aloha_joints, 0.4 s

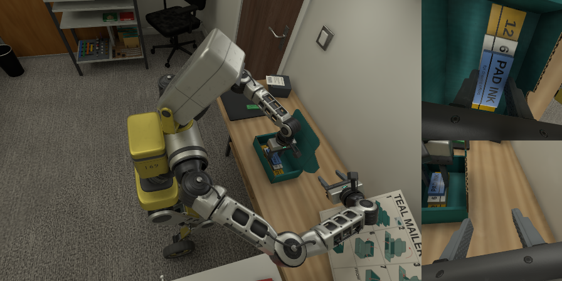R joints 80 50 -77 62 137 -70 -99, 584 -237 152, 21 82 -53, 94 -2 35, 60. L joints 90 2 -97 72 92 -84 -20, 467 -47 50, 0 1 -100, -100 0 0, 39. Torso joints 366. Base. Camera -23 -491 919, 21 55 -81, 96 -27 7
[1.576, 0.034, -1.685, 1.251, 1.606, -1.471, -0.356, 0.35, 1.398, 0.880, -1.348, 1.073, 2.388, -1.222, -1.730, 0.54, 0.366, 0.000, 0.000, 0.000]

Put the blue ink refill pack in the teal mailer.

[1.570, 0.042, -1.682, 1.256, 1.605, -1.462, -0.358, 0.44, 1.399, 0.880, -1.348, 1.074, 2.388, -1.221, -1.730, 0.54, 0.366, 0.000, 0.000, 0.000]
